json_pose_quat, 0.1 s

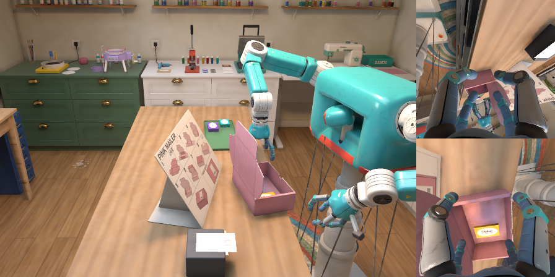R 401 -91 139, 0 -1 -100, -57 82 0, 119, tips 0 -66 123, 66 0 123, 0 66 123, -66 0 123. L 385 331 148, 32 -56 -77, 73 66 -17, 44, tips 0 29 123, 29 0 123, 0 -29 123, -29 0 123. Base. Camera 907 1010 773, -24 -87 -43, -97 26 1
{"right": {"position": [0.401, -0.091, 0.139], "rotation": [0.002, 0.300, -0.954, 0.003], "gripper": 0.119, "thumb": [0.000, -0.066, 0.123], "index": [0.066, 0.000, 0.123], "middle": [0.000, 0.066, 0.123], "ring": [-0.066, 0.000, 0.123]}, "left": {"position": [0.385, 0.331, 0.148], "rotation": [0.271, 0.353, 0.871, -0.210], "gripper": 0.044, "thumb": [0.000, 0.029, 0.123], "index": [0.029, 0.000, 0.123], "middle": [0.000, -0.029, 0.123], "ring": [-0.029, 0.000, 0.123]}, "base": [0.000, 0.000, 0.000]}

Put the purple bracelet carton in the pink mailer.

{"right": {"position": [0.397, -0.147, 0.143], "rotation": [0.002, 0.263, -0.965, 0.003], "index": [0.065, 0.000, 0.123], "middle": [0.000, 0.065, 0.123]}, "left": {"thumb": [0.000, 0.029, 0.122], "index": [0.030, 0.000, 0.123], "ring": [-0.030, 0.000, 0.123]}}
